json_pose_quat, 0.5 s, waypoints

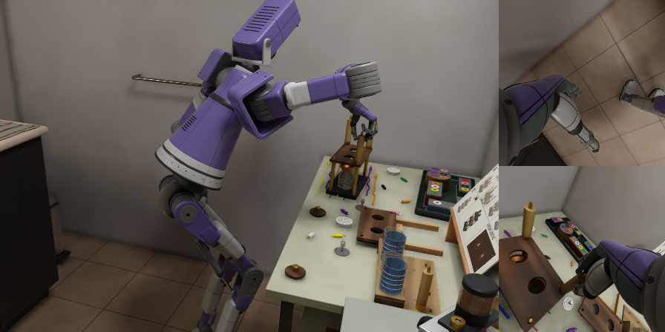R 482 -173 1011, 0 0 -100, 92 -40 0, 22, tips 15 26 124, 23 62 126, 6 63 125, -10 40 66. L 17 366 485, -53 -61 -59, -30 -52 80, 96, tips 15 12 123, 21 -106 124, 4 -106 125, -13 -107 122. Base. Camera -553 -1482 1512, 38 85 -37, 92 -39 5
{"right": {"position": [0.482, -0.173, 1.011], "rotation": [0.001, 0.836, 0.548, -0.001], "gripper": 0.022, "thumb": [0.015, 0.026, 0.124], "index": [0.023, 0.062, 0.126], "middle": [0.006, 0.063, 0.125], "ring": [-0.010, 0.040, 0.066]}, "left": {"position": [0.017, 0.366, 0.485], "rotation": [0.412, 0.852, -0.265, -0.183], "gripper": 0.096, "thumb": [0.015, 0.012, 0.123], "index": [0.021, -0.106, 0.124], "middle": [0.004, -0.106, 0.125], "ring": [-0.013, -0.107, 0.122]}, "base": [0.000, 0.000, 0.000]}

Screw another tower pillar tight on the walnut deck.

{"right": {"gripper": 0.002, "thumb": [0.017, 0.049, 0.117], "index": [0.021, 0.049, 0.122], "middle": [0.006, 0.050, 0.121], "ring": [-0.010, 0.040, 0.061]}, "left": {"position": [0.017, 0.365, 0.485]}}
